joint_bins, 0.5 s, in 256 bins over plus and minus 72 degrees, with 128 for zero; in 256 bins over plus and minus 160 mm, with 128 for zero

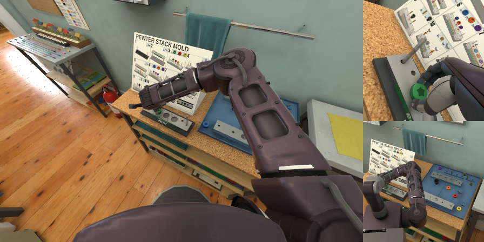R joints 98 0 -118 91 57 -67 106, 518 102 42, 0 0 -100, 100 -3 0, 25, tips 12 20 104, 20 58 105, 4 58 105, -9 36 47, -18 35 43. Torso joints 599. Base. Camera 123 -3 509, 57 -2 -82, -3 -100 0

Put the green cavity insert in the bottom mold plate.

128 128 128 128 128 128 128 125 127 119 129 128 136 128 128 136 129 128 127 131 128 127 130 128 128 128 128
